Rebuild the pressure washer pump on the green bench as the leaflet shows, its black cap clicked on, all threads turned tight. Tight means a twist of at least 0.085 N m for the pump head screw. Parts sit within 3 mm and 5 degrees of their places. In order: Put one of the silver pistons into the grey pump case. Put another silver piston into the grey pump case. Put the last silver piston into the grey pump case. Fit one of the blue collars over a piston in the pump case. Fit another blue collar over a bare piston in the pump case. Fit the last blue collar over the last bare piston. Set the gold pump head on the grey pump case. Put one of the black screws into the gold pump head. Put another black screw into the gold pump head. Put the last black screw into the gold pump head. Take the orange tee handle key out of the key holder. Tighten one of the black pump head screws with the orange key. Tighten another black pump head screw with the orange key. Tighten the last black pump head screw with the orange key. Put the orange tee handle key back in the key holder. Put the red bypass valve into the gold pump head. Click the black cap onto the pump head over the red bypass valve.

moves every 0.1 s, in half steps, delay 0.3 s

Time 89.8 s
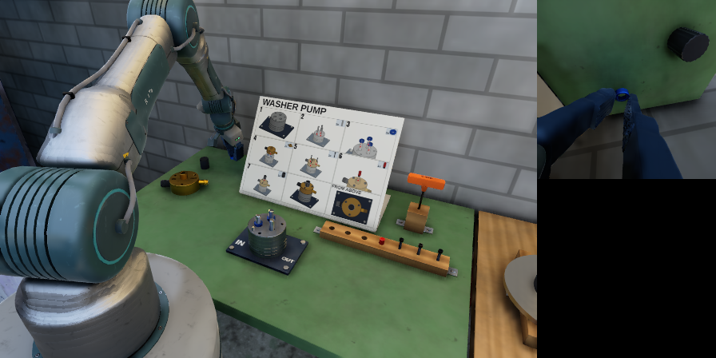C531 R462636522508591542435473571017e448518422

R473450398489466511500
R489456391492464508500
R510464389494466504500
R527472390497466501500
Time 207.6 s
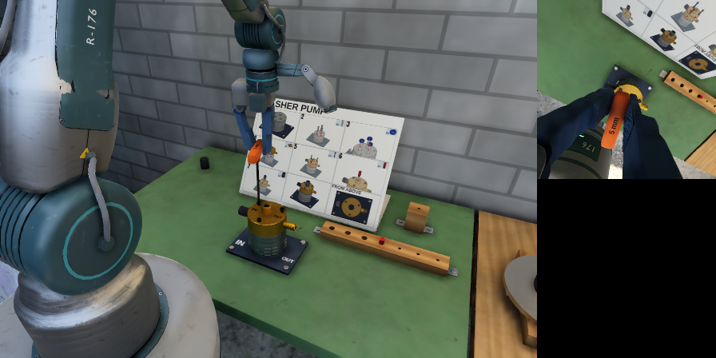C531 R491586429500600500597500474018e455462362

R477496508500402500500
R473496502502386501500
R471496497502384501500
R472498488500382500500
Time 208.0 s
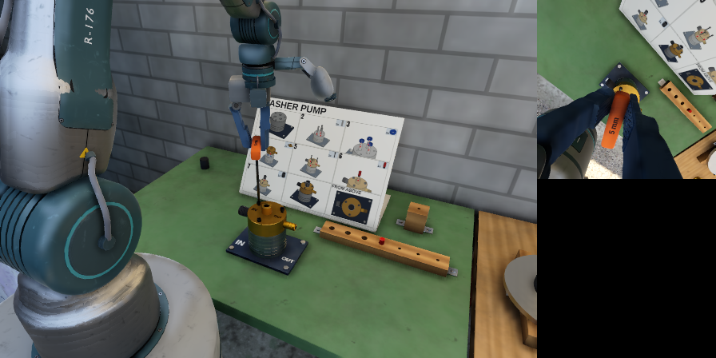C531 R489585430500600499600500508018e454462362

R474498485500382500500
R478498480500382500500
R481498477500382500500
R486498472500382500500
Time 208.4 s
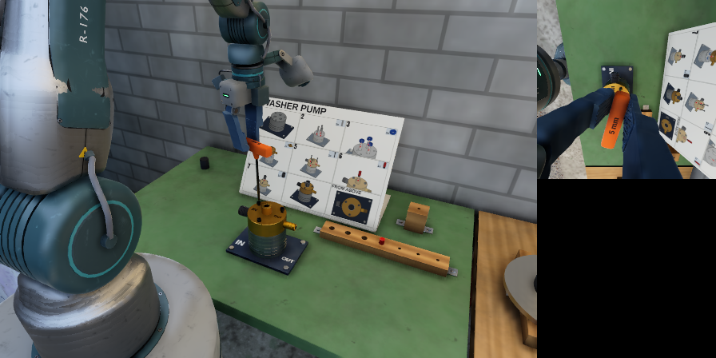C531 R484585429501600500563500578018e452461361

R491498470499382502500
R500498470499384502500
R504498469500384500500
R510498472500382500500
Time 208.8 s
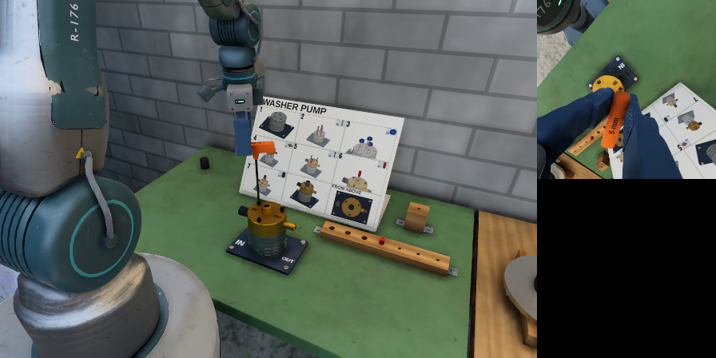C531 R480585424501600500485500599018e450460357

R515498474498380499500
R520498478498382499500
R524498484498382499500
R526496489500382500500
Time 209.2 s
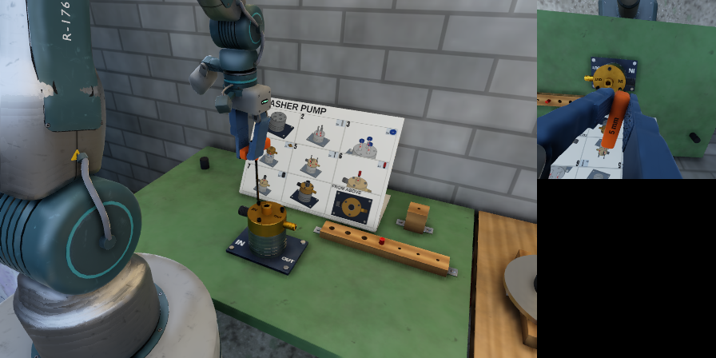C531 R481585419499600501418499557018e449459353

R526498494501382498500
R527498498499382497500
R526498505499382497500
R525498513498382499500
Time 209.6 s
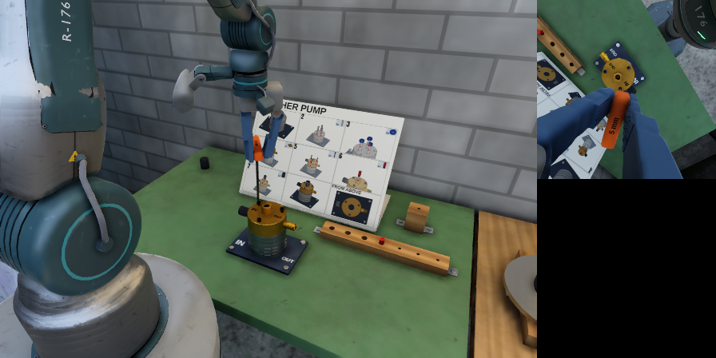C531 R486585416499600500402499478018e450459352

R522498516500382500500
R517498520501380498500
R512496522501386498500
R507498520501406498500
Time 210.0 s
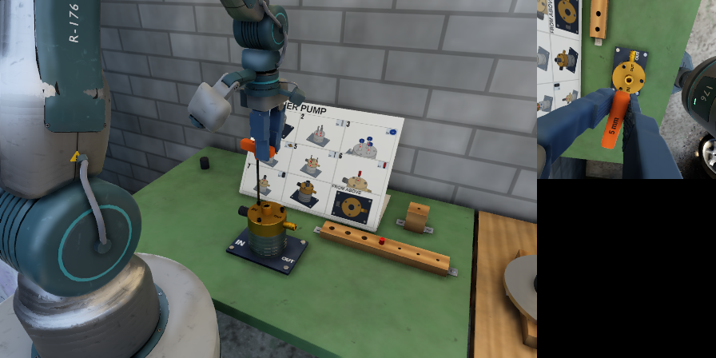C531 R492585418499600499450499414018e453460355

R503498514501432498500
R500498506501462498500
hold
hold
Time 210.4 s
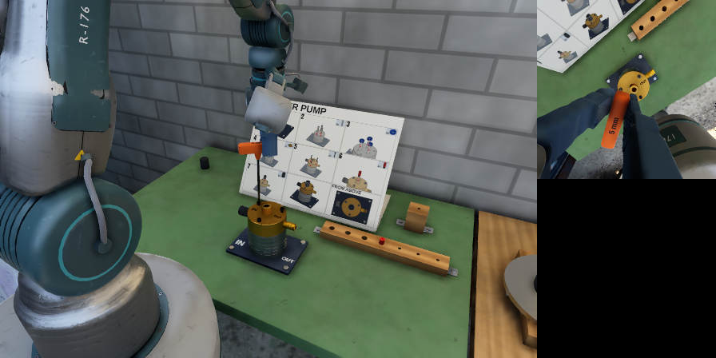C531 R494585422499600500520500402018e455461358

R498496499500500500500
R498496499500498500500
hold
R499498497
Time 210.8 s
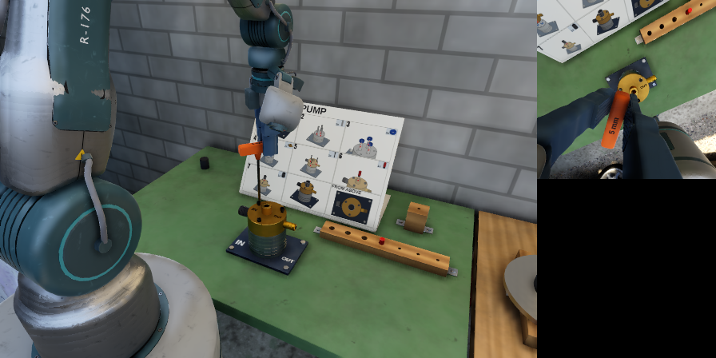C531 R494585423500600500530500405018e455461359

R497500497
hold
R496502498
R496504498
R497506497
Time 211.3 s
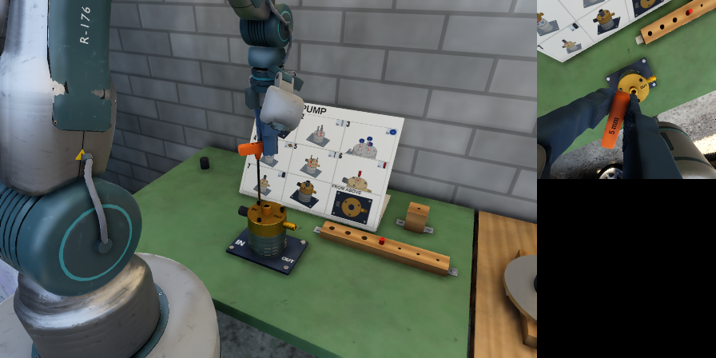C531 R494585423500600500531500405018e455461359

R499506497500502500500
R499504493502514501500
R498500490500530500500
R494498482500556500500
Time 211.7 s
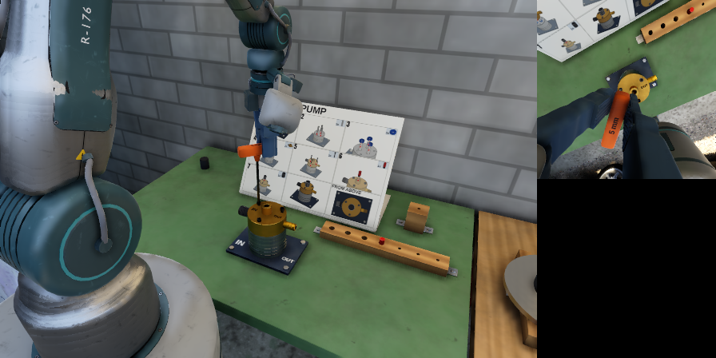C531 R494586423500600500531500405018e455461359

R488498478499586502500
R483498473499608502500
R478498475498614504500
R475498481498616506500
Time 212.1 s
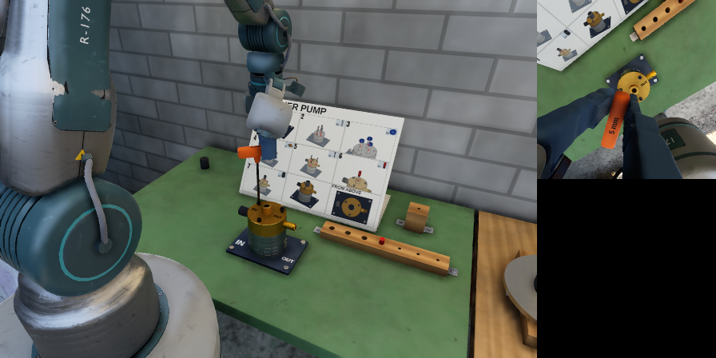C531 R494587421501600500511500401018e455461358

R470498488500616506500
R468498493500616504500
R468500499500616504500
R470500505502616505500
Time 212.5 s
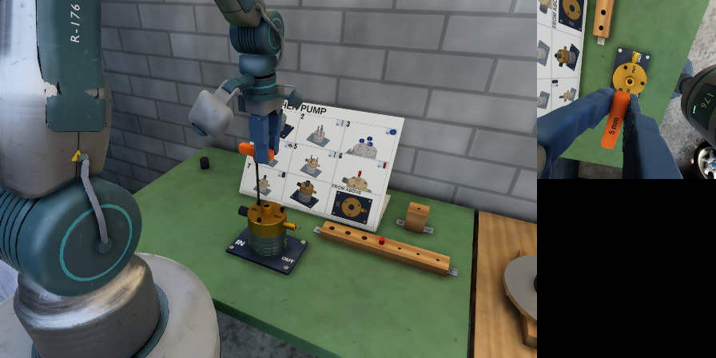C531 R490587417501600500438501421018e453460355

R472500510502616505500
R474500515504618506500
R479498519503618503500
R484498524503616503500
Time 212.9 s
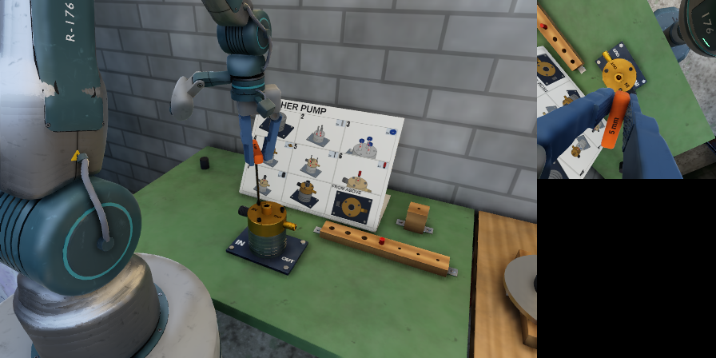C531 R485587417502600499400501491018e451459354

R489498526504616502500
R494498526504616502500
R500498526506616500500
R506498526504616500500
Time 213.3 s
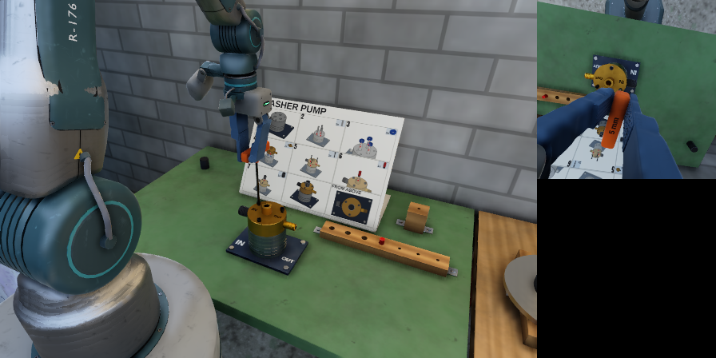C531 R481587421500600498425502566018e450460357

R511498524504618500500
R517498520503618499500
R520498515503616499500
R524498510501616498500
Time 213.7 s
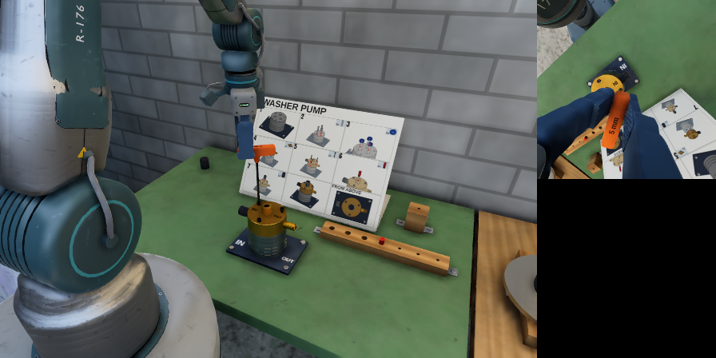C531 R481587426499600498497502600018e451461360

R526498506501616498500
R526500500499616497500
R525498493499616497500
R522498490499606497500
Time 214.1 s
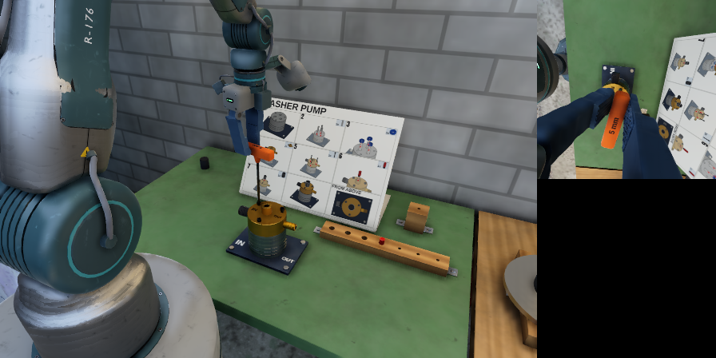C531 R485587430498600499571502570018e454462363

R515498489499586497500
R508494492498554499500
R502488496
R496482500498496499500
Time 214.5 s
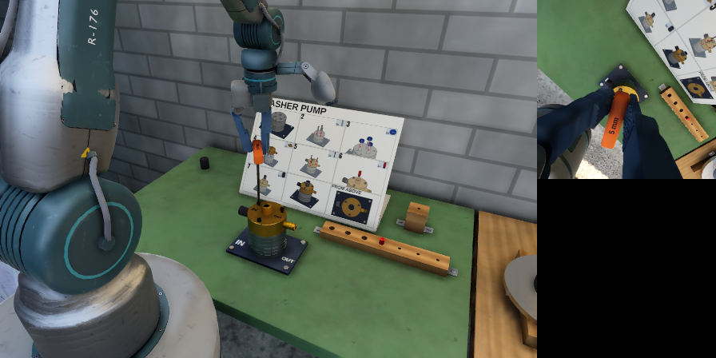C531 R490587429499600500600501499018e455463363

R492484503498478499500
R487490505500450500500
R480496507500416500500
R472498504501392498500
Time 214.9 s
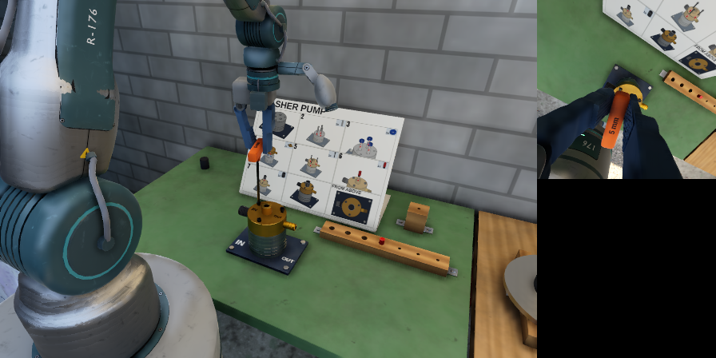C531 R491585429499600500597501477018e455462362

R468498499503384499500
R471496492502384501500
R473496487500382500500
R477498482500382500500
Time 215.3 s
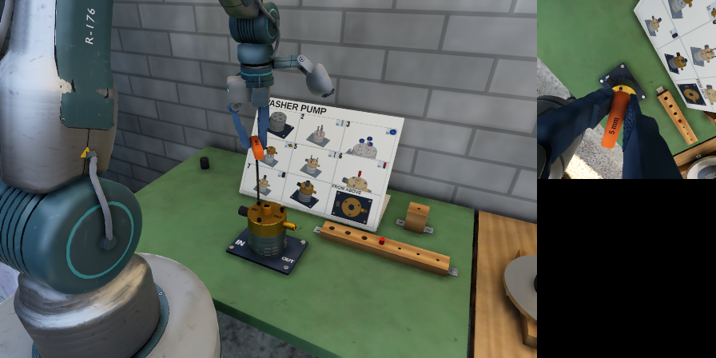C531 R488585430500600499596500528018e454462362

R479498478500382500500
R485498474499382502500
R490498472499382502500
R495498470500382500500
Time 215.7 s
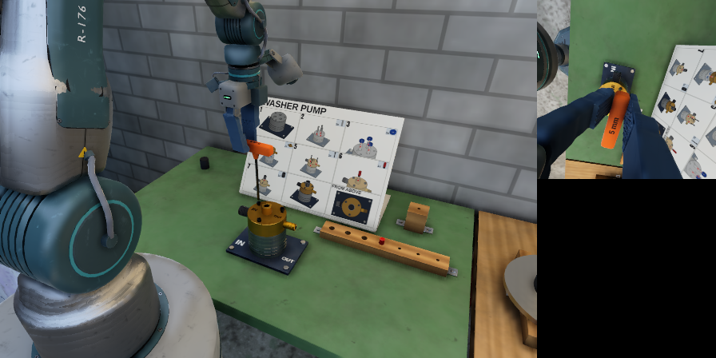C531 R482585428501600500545500589018e451461360

R502498470500384500500
R506498470500384500500
R513498473498382499500
R519498475498382499500
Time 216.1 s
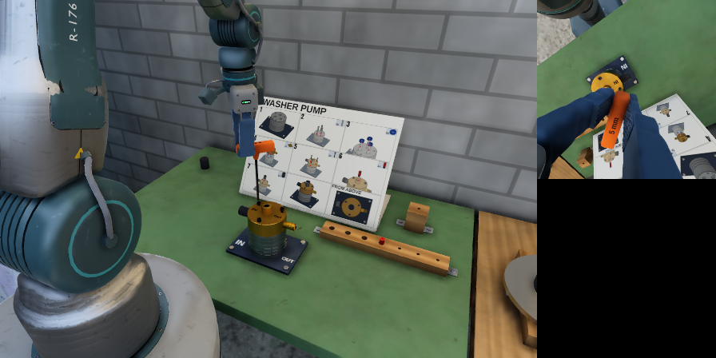C531 R480585423500600500465500594018e449459356

R522498479498382499500
R524498484498382499500
R525498491498380499500
R527498498500382500500
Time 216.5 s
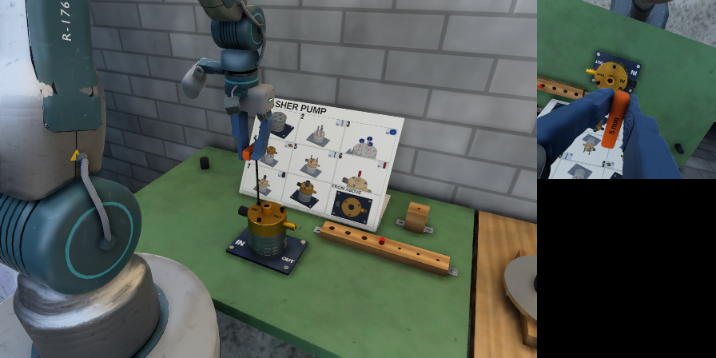C531 R482585418500600500408500539018e449458353

R529498503500382500500
R527496507501382498500
R523498512499382497500
R518498518499382497500
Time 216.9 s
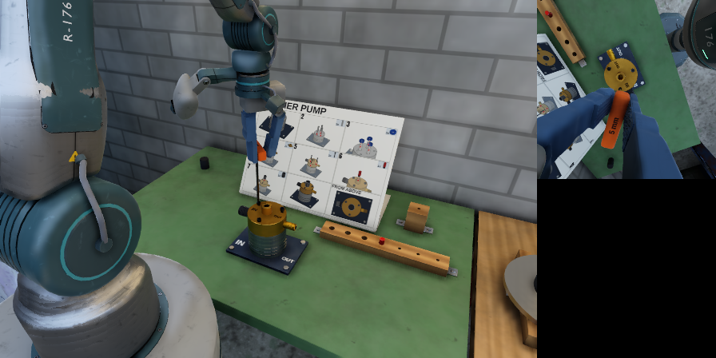C531 R488585416499600500409499458018e451459353

R514498523499382497500
R510496522501394498500
R504498517501418498500
R500496511501448498500
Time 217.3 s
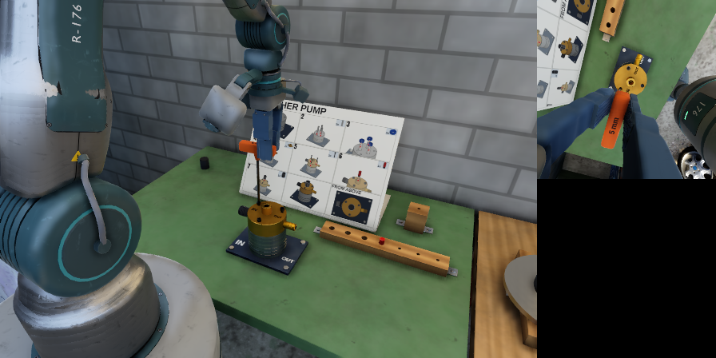C531 R493585419499600499469499405018e454460356

R498498504500476500500
R498498499502492501500
hold
hold
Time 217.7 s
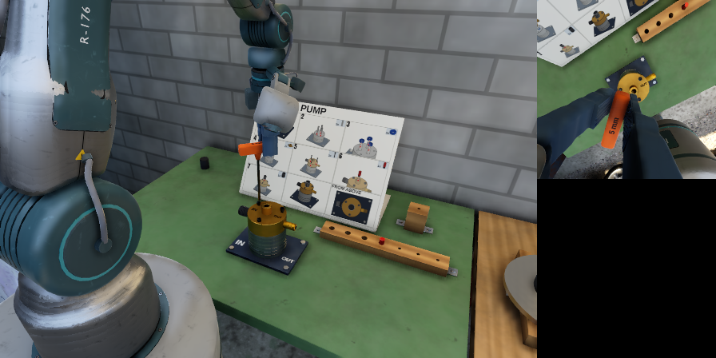C531 R494585423500600499527499404018e455461359

R499500497500500500500
R496502498
R497504497
R497504497
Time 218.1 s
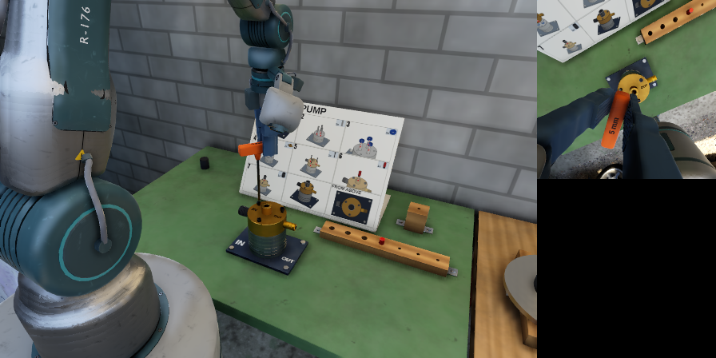C531 R494585423500600500531500405018e455461359

R499506497
R499504497500506500500
R499502493500522500500
R496500488500540500500
